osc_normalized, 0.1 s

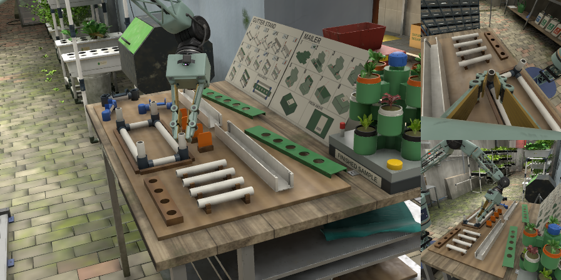R 824 -18 92, -35 -61 -71, -86 50 -1, 20. Base. Camera 476 -1287 628, 29 87 -39, 93 -35 -7

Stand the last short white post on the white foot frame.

[0.000, 0.000, 0.000, 0.008, -0.003, 0.000, 0.52, 0.000, 0.000, 0.000]
